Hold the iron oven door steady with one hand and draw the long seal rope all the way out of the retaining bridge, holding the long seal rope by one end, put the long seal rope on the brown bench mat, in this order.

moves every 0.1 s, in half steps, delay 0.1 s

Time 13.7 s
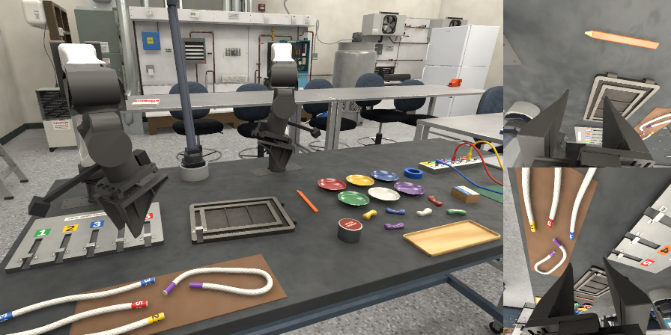C520 R444578372529594515424513563053 L520579458475597494513497401060

hold
hold
hold
hold
R499494498
done
